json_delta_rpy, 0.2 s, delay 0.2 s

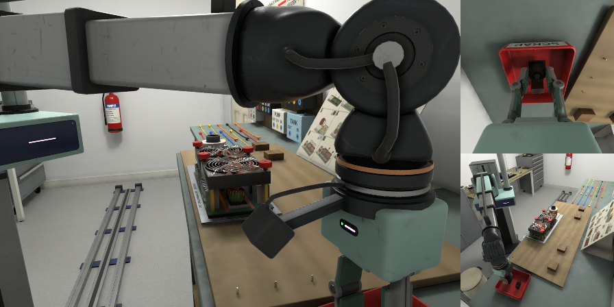R 789 98 57, 0 0 -100, -83 56 0, 32. Base. Camera 829 -141 276, -58 78 -24, 81 59 -3

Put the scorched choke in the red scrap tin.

{"arm": {"position": {"x": -0.3, "y": 0.1, "z": -1.5}, "grip": 0.22}}
